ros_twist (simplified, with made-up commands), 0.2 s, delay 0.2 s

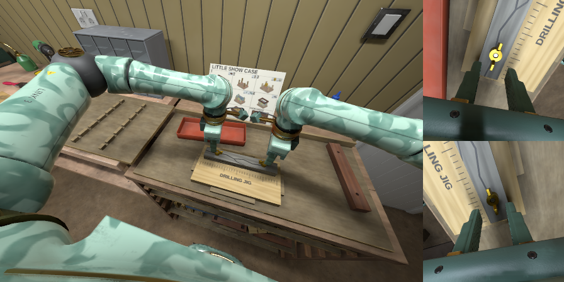R 455 -88 122, 0 0 -100, 99 -11 0, 34. L 453 106 120, -1 -1 -100, -99 -12 1, 34. Base. Head 17 50. Camera 142 23 524, 61 19 -77, 29 -96 0

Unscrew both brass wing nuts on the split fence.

right_twist: {linear: {x: -0.001, y: 0.003, z: -0.003}, angular: {x: 0.00, y: 0.00, z: 0.02}}
right_gripper: {position: 0.034}
left_twist: {linear: {x: -0.001, y: -0.004, z: -0.003}, angular: {x: -0.01, y: 0.01, z: -0.04}}
left_gripper: {position: 0.034}
cmd_vel: {linear: {x: 0.000, y: 0.000}, angular: {z: 0.00}}
head: {pan: 0.00, tilt: 0.00}
